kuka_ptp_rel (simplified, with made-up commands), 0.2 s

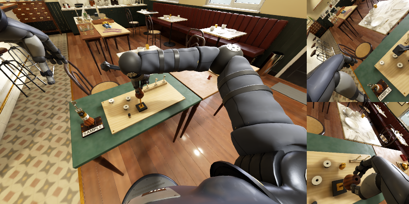R joints 100 26 -92 108 63 -99 105, 538 -75 984, 1 1 -100, 90 -43 0, 23, tips 16 27 124, 24 66 125, 6 65 125, -10 43 56, -22 42 51. L joints 115 46 -74 111 85 -100 64, 482 171 1173, 0 0 -100, -100 0 0, 96, tips 15 12 123, 21 -106 124, 4 -106 125, -13 -107 122, -28 -104 102. Torso joints 625. Base. Camera 126 -24 1335, 64 -20 -74, -30 -95 0

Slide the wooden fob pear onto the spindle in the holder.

R: PTP_REL {A1 -1.90, A2 0.00, A3 -1.09, A4 0.50, A5 -2.02, A6 0.87, A7 1.12}
R: GRIP(7.8)
L: PTP_REL {A1 -0.02, A2 -0.02, A3 -0.02, A4 -0.06, A5 -0.02, A6 0.02, A7 -0.04}
